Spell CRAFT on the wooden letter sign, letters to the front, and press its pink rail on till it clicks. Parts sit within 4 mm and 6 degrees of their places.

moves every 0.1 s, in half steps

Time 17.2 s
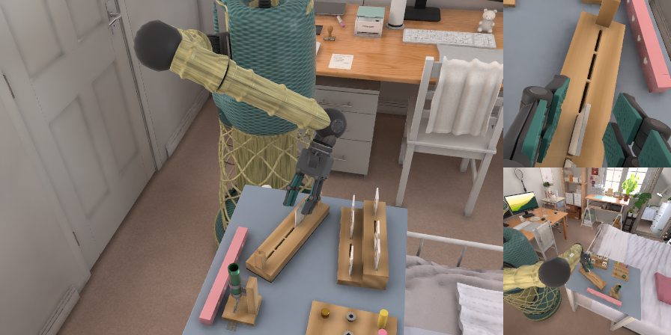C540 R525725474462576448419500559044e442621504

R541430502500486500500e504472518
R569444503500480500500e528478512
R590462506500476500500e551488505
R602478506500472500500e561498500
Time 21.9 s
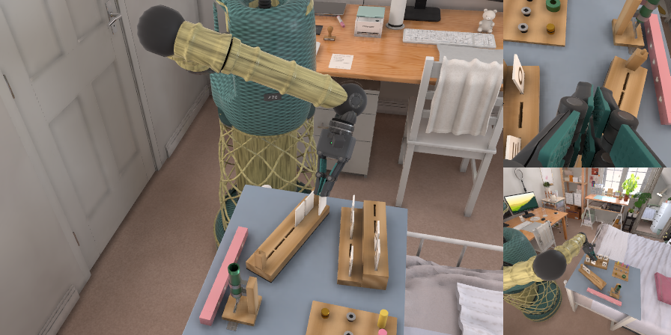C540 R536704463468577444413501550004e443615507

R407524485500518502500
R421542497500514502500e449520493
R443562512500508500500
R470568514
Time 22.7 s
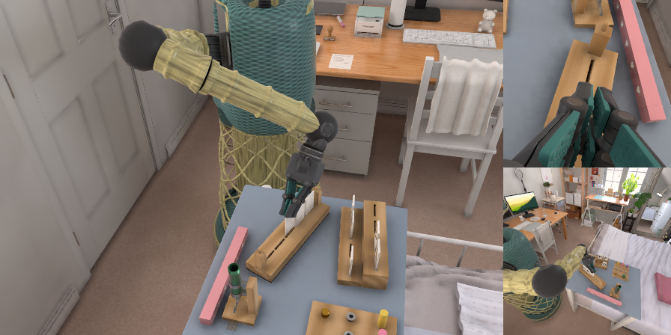C540 R517722464462576448419500559004e433622504

hold
hold
hold
R502508500
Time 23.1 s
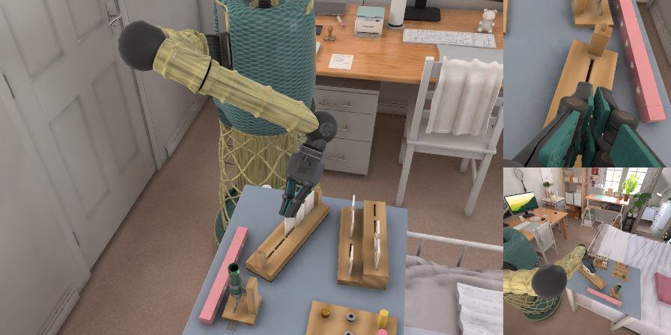C540 R517722464462576448419500559004e432622504

R502516500
R502518500
R500514500
R500514502
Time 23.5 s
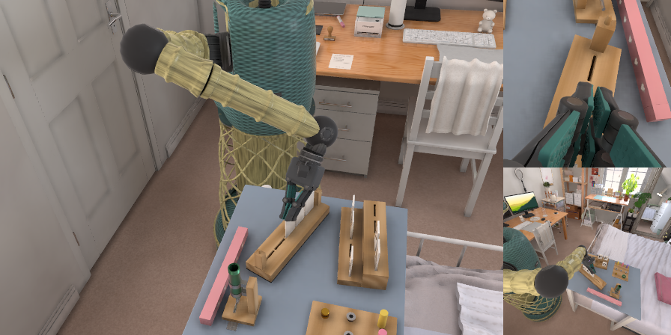C540 R517725463462576447419500559004e433624503

R500518502
R500524502
R500526498
hold
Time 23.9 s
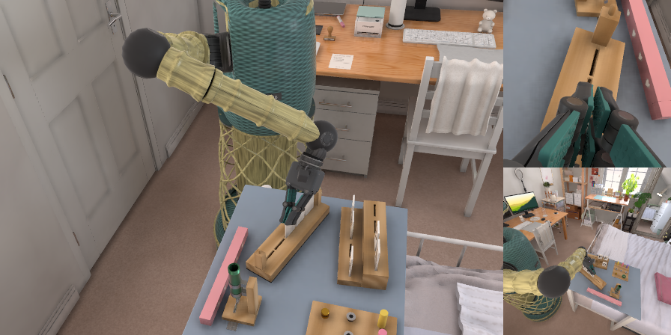C540 R517729464462576448419500559004e435625502

R500502500500500500500
R500502500
hold
R500502500500500500538
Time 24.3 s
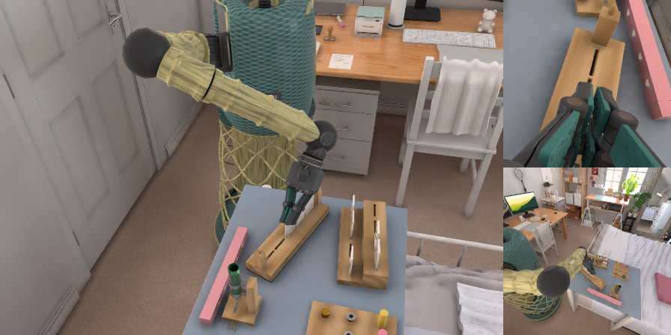C540 R517729464462576448419500559004e435625502

hold
hold
hold
hold
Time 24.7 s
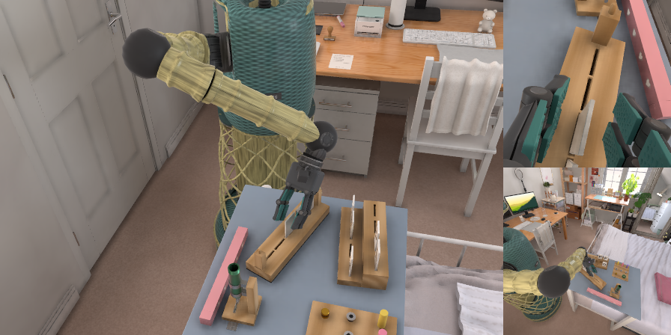C540 R517729464462576448419500559044e435626502

hold
R500496500
R500478500
R504456499
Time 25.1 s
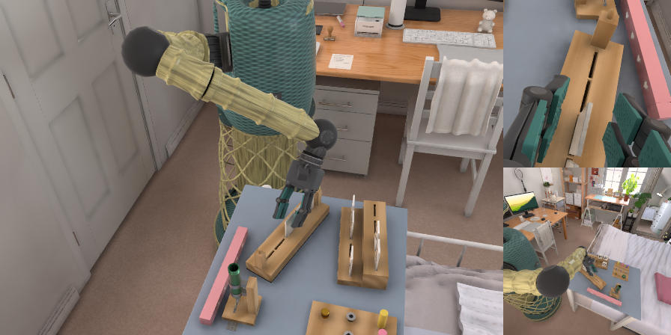C540 R517726463462576448419500558044e434625502

R515436492500496500500
R532432481500490500500
R556444466498484500500
R574464453498480502500
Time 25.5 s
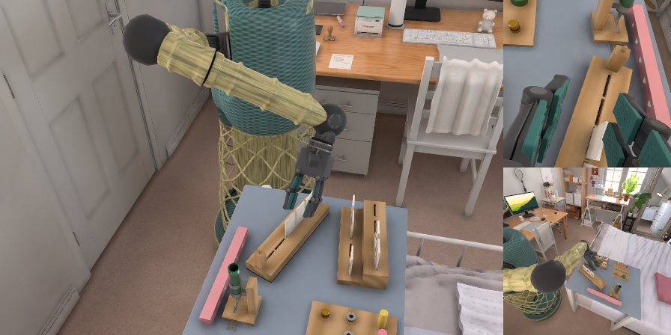C540 R526714458467576444414500551044e436619505

R584480448498478502500e549512489
R586488448498476500500
R585492446498474498500
R587492446498474498500
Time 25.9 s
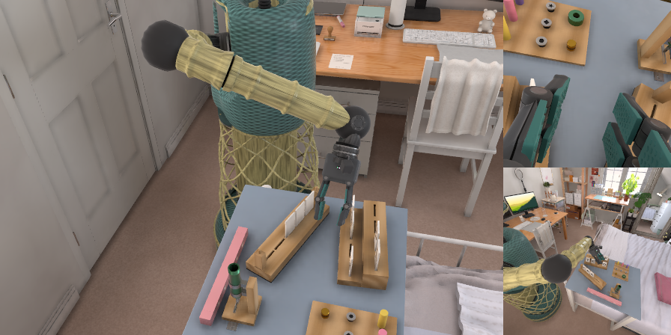C540 R542711448475576440407500538044e447622503

R588496447496474501500
R586496448496476501500
R580494449498480498500
R574496453498484498500
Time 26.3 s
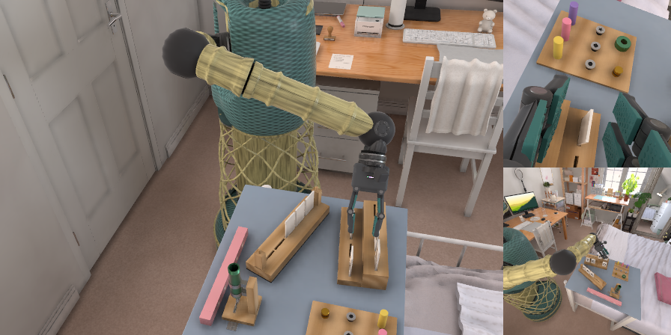C540 R562710436485575435402499521044e458626501

R560498463498488498500
R543498474
R522498487
hold
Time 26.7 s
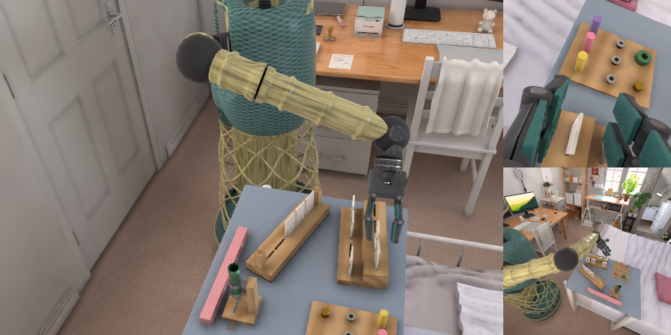C540 R570709431488575435402500518044e466630500

hold
hold
R500514498
R498530498
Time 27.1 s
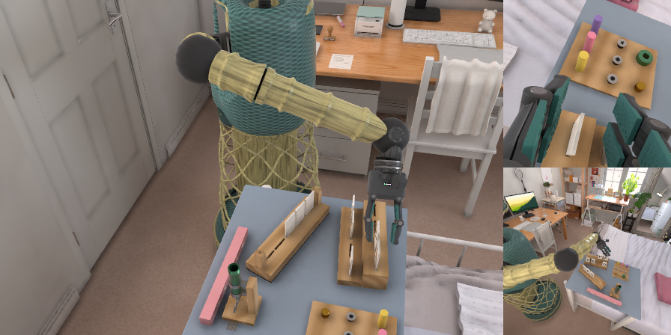C540 R569711431489574434402500517044e466630500

R498542498498498500500
R498544500
R500540502
R500532502
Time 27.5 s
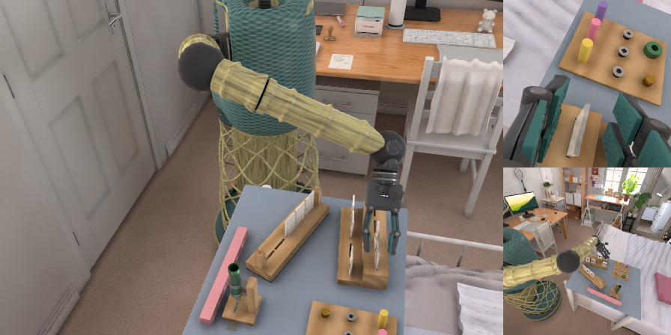C540 R569720431489574434401500517044e466634498

R500516500
R500504500
hold
hold
R500500500500500500460
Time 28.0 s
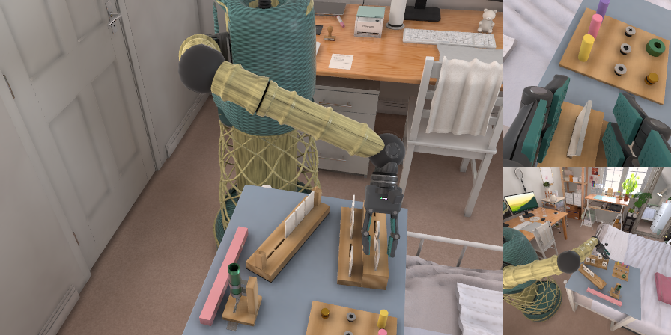C540 R569722431489574434401500517044e467635498

R500500500500500500460
R500498500500500500460
R500498500500500500470
hold
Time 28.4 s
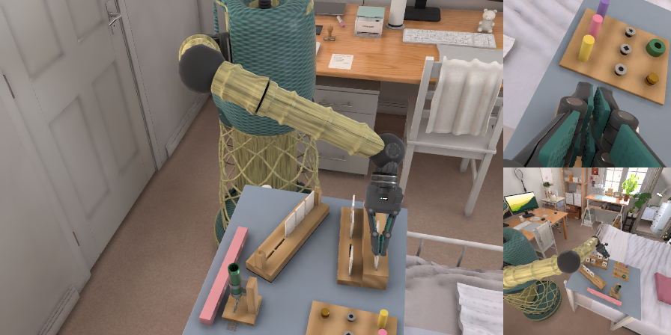C540 R569721431489574433401500517004e467635498

R500500502
R500496502
R500478500
R498454500500502500500
R483434506500506500500
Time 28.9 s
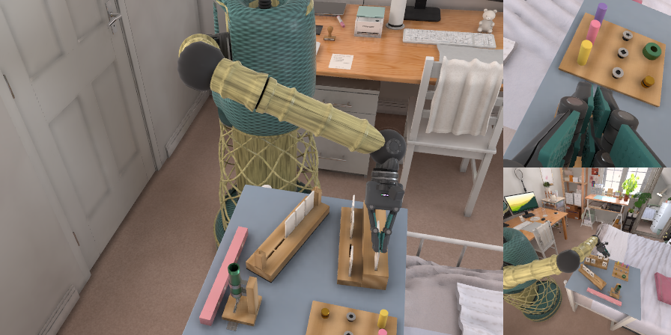C540 R569717431489574433401500517004e466633498

R465428513500510500500
R438442521500516502500
R417464530502520502500
R405482531500522500500
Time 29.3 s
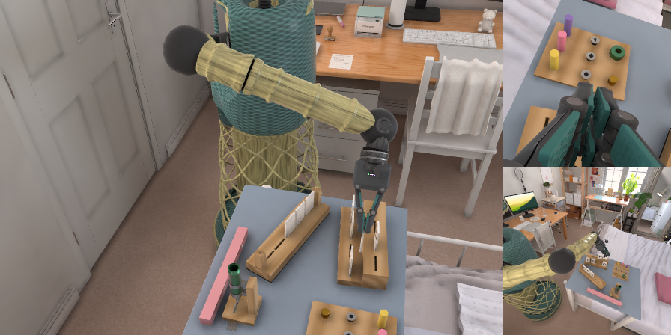C540 R557705435482574435404500527004e457624502

R402494534500524500500
R400500534502526502500
R402502534502528502500
R402502534502526502500
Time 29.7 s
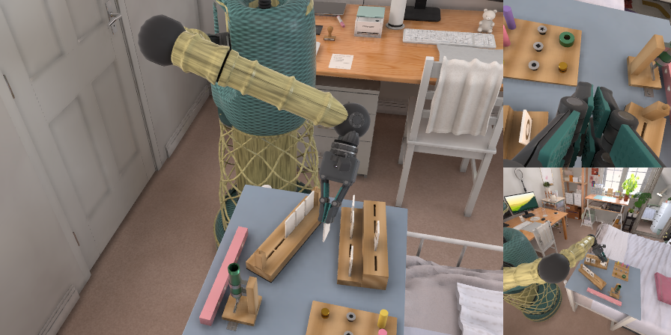C540 R536704442471574439410501544004e443619505

R402508536502524502500
R404520537500522502500e437498509
R414534538500518502500
R434556533502512502500
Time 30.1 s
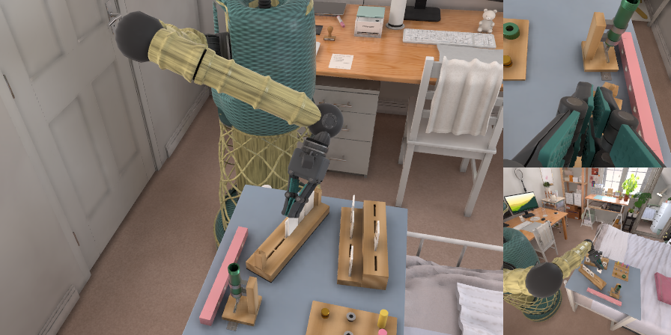C540 R516708450462574444417500556004e430618507

R455568526
R478566515500502500500
R493550507
R498528502
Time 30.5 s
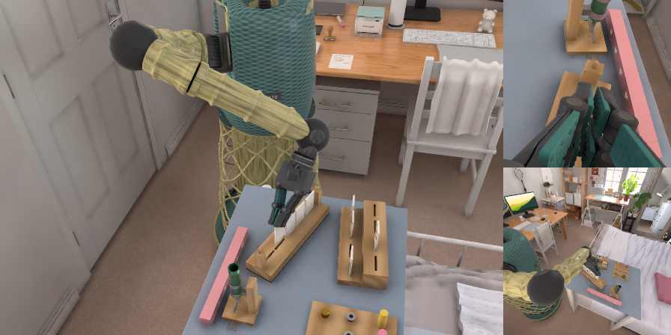C540 R510720453461574445419500559004e427622505

R500508502
hold
hold
R500508502
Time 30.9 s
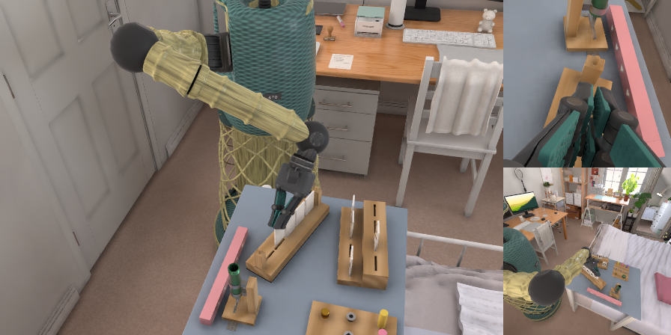C540 R510722453461574445419500559004e428623505

R500516502
R500518500
R500514500
R500516502
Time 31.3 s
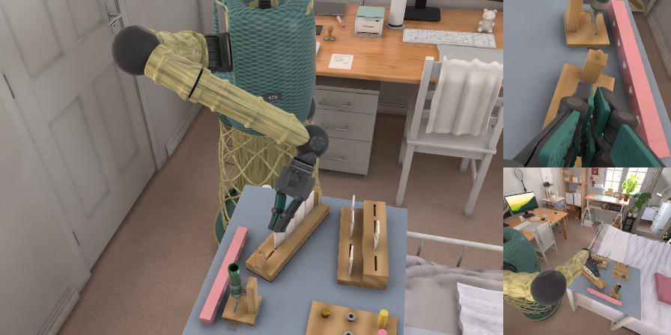C540 R510725453461574445419500559004e428625504

R500518502
R500520500
R500516500
R502508500
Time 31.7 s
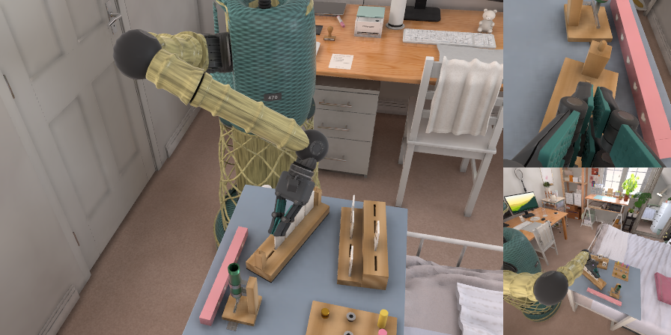C540 R510729453461574445419500559004e429627502

hold
hold
R500500502500500500538
hold
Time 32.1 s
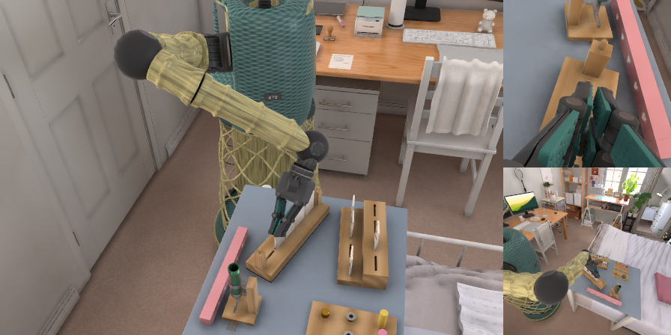C540 R510729454460574445419500559011e429627502

R500500500
hold
R500496500
R502474500
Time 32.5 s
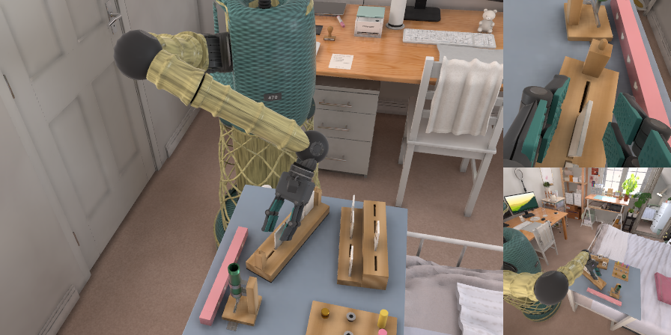C540 R510729454460574445419500559044e429627502

R505450503
R524434513502494500500
R548434524502486500500
R573452534502480500500e529476508
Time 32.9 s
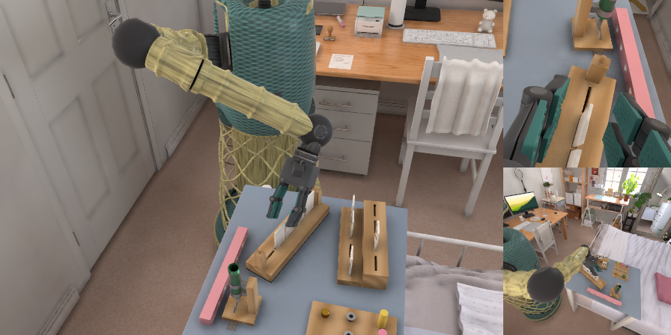C540 R515716456464574444416500554044e430620506

R591474544502476500500e546488500
R599492547502472500500e556494496
R600498549502470498500e560496496
R600502549502472498500e560500496
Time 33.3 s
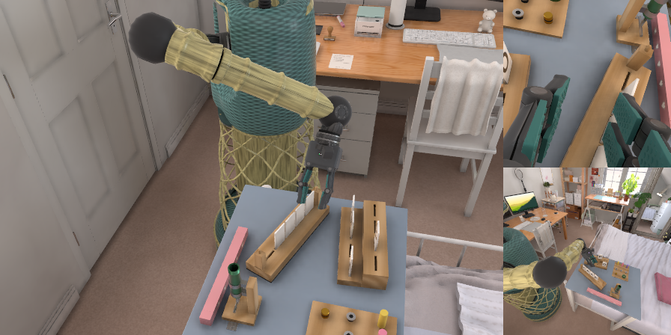C540 R535713466475575439407499537044e441618505

R600502549502474498500e562502495
R595504547502476500500
R589502544500480500500
R571502535500486498500
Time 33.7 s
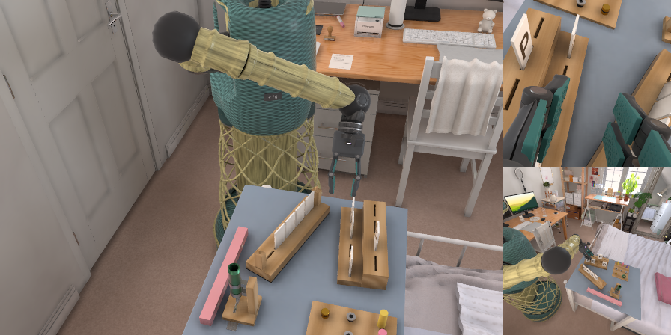C540 R556714476486576436402499521044e455618505

R552500525
R526500513
hold
hold
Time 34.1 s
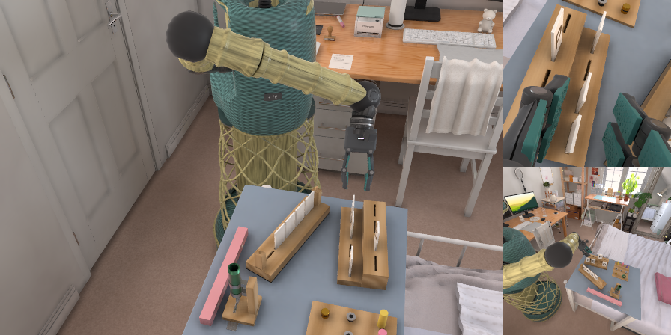C540 R563714479488576436402500518044e461618505

R498500500
R500504500
R500518500
R500538500502498500500
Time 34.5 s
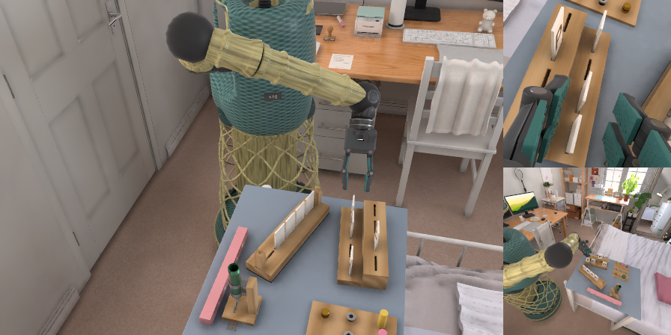C540 R563715479489576436402500518044e461619505

R498556500
R498562500
R500556502
R500542502
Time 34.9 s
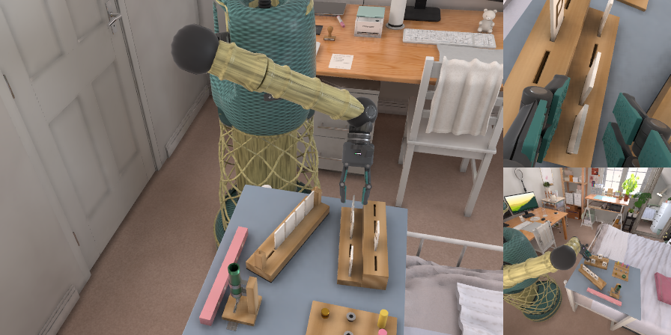C540 R562728479489577437401500517044e464625502

R500522500
R500506500
hold
hold
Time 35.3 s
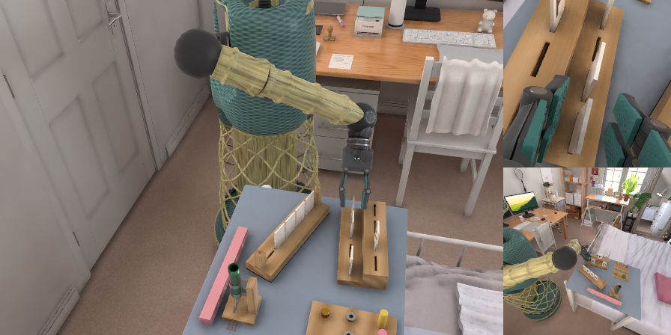C540 R562731479489577437401500517044e465627501

R500498500500500500460
R500498500500500500460
R500498500500500500460
R500500500500500500474
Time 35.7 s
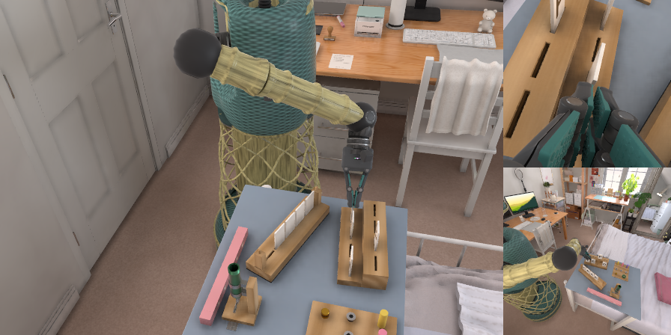C540 R562730479489577437401500517004e465627501

hold
hold
R500496500
R500478500
R498456500
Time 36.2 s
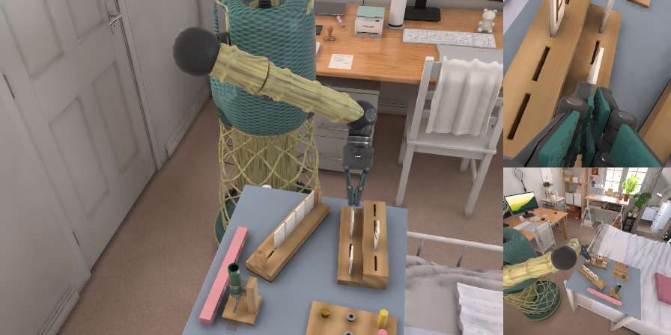C540 R562729479489577437401500517004e464626501

R487434494500504500500
R473426480500508500500
R452434462500514502500
R435452450500516502500
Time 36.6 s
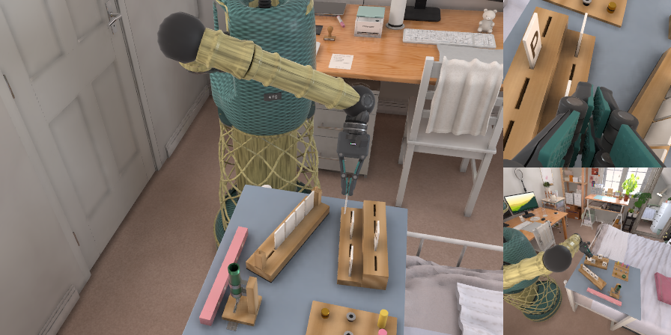C540 R557714475486577437403500522004e456618505

R425470442500518500500e434494503
R421480440500520500500e435502499
R419486439500522500500
R419488439500522500500
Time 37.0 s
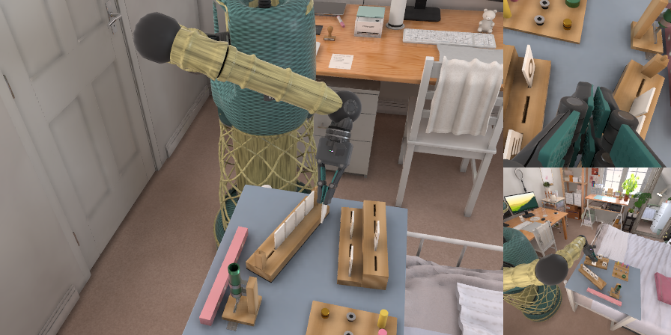C540 R540709462477577440407500536004e442618505

R419488441500522500500
R419486441498522502500
R419488441498520502500
R421492442500518500500
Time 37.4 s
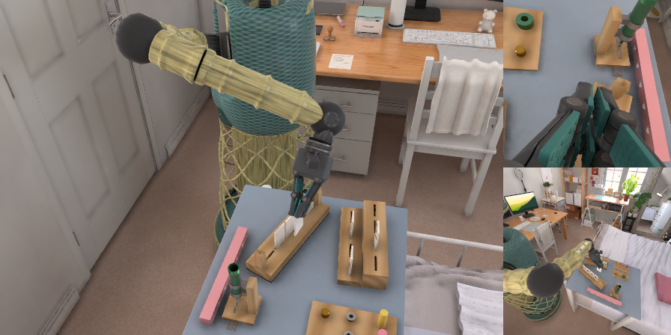C540 R520707448467577445414500552004e431618506

R416504451500516500500
R416520463500514500500
R436546489
R459564510e472532490
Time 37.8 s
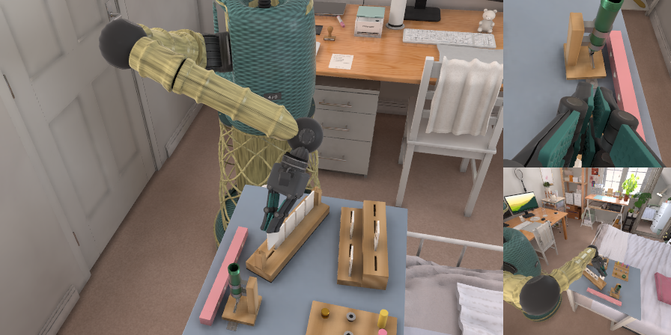C540 R505711442463577448419500558004e421621507

R480564515498502502500
R493550507
R501526504
hold
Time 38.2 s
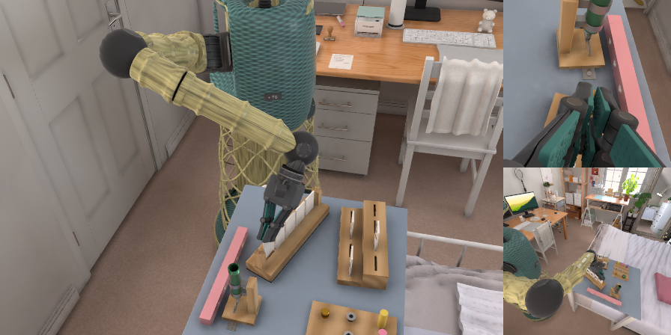C540 R503722443462577448419500559004e420626504

hold
hold
R500508500500498500500
R500516500
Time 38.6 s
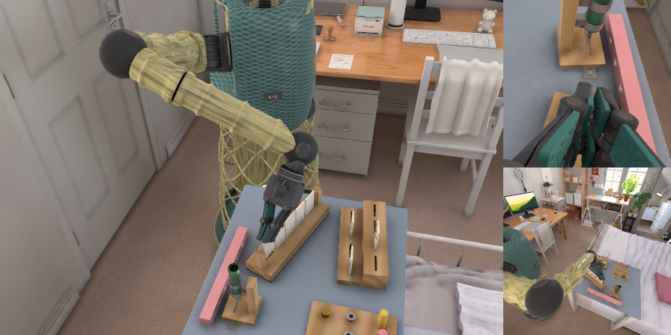C540 R503723444462577448419500558004e420627504

R500516500
R500514500
R500514500
R500520500
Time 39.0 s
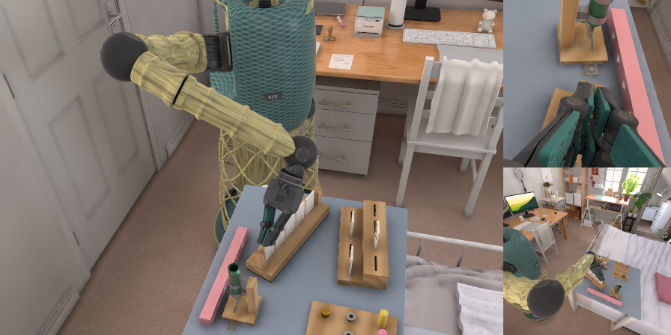C540 R503726444462577448419500558004e420628503

R500520500
R500516500
R500508500500498500500
hold
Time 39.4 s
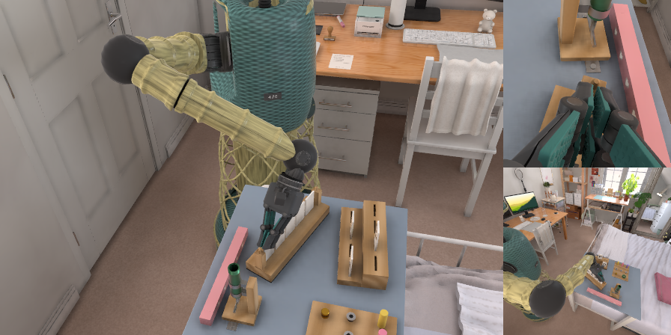C540 R503729443463577448419500558004e421630503

hold
R500504500502500500540
R500504500502500500540
R500504500500500500540
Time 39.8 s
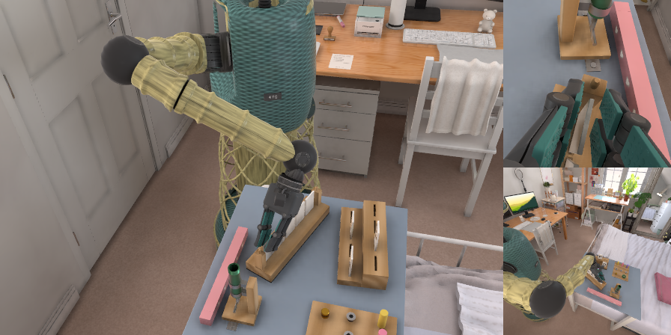C540 R503729443463577448419500558019e421630502

R500500500500500500540
R500498502500500500516
hold
R500496500
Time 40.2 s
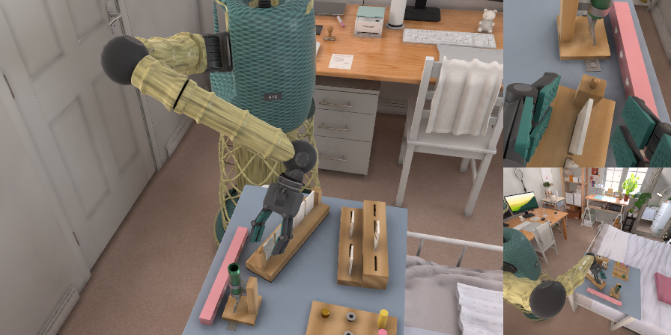C540 R502729443463577448419500558060e421630502

R502474500
R498450498500498500500
R479434491500490500500
R453432478502480500500
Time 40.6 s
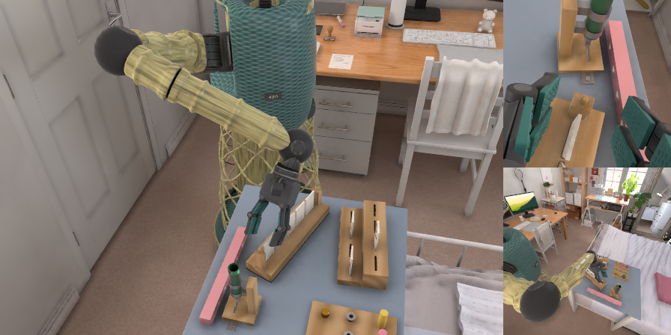C540 R500719442465577446416500554060e417625506

R425452466502472498500
R408476460502468498500
R405494459500470500500
R414500459500474500500e401530540
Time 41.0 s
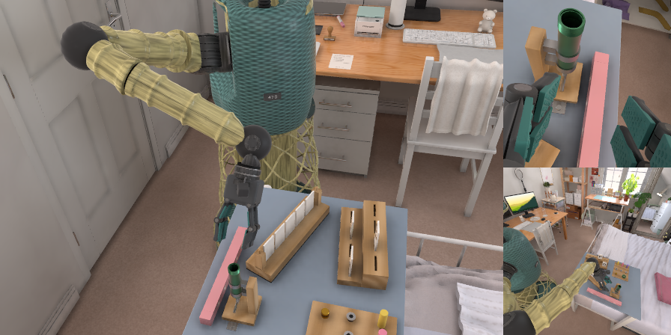C540 R480714433478578441406500534060e394625515

R431502467500482500500
R451502479500492500500
R474500489
R494500497
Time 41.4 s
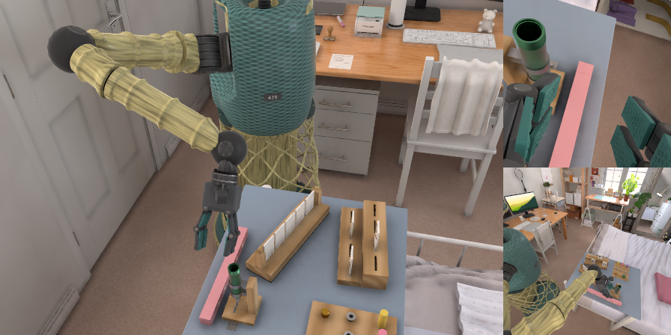C540 R471714429482578440404500528060e383630520

R500498500500500500500
hold
hold
R505520507
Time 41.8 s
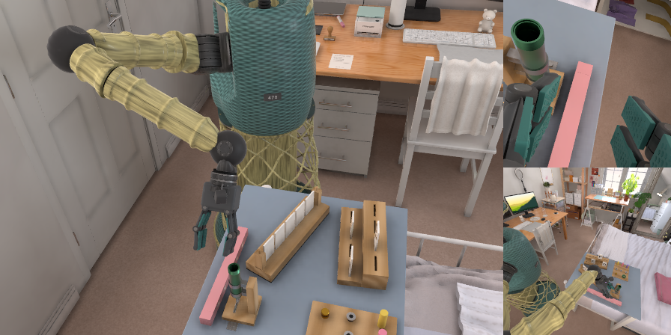C540 R471714429482578440404500528060e382630521

R510544515
R513570520
R513584522
R513590520
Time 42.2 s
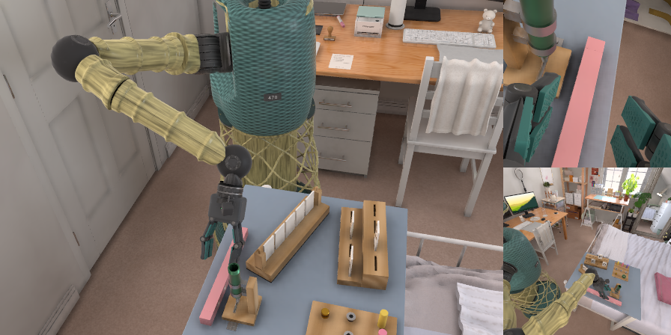C540 R473727433482578440404500528060e385634517

R508588517500498500500
R505572509
R503550504
R500524502
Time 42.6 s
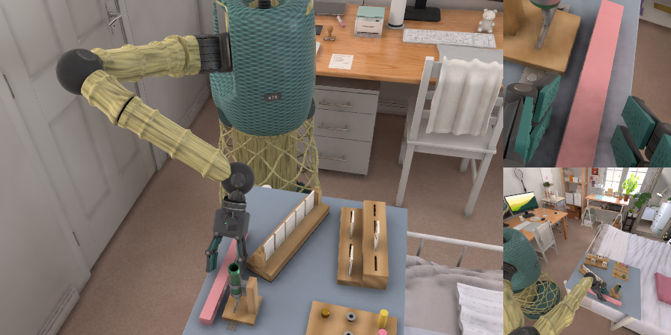C540 R475744435483578440404500528060e387641512

R500508502
hold
hold
R500500500500500500460
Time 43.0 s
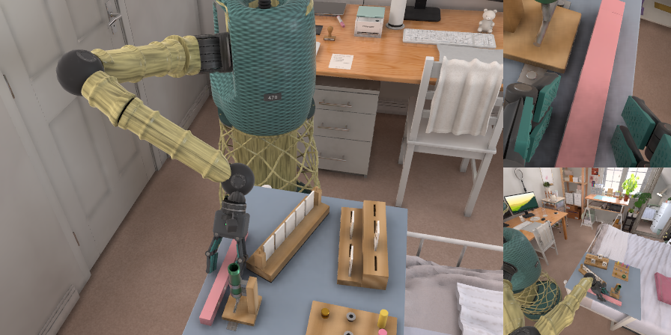C540 R475744435483578440404500528060e387642512

R500498500500500500460
R502498502500500500460
R502498500500500500460
R500500500500500500490
R500500500500500500490
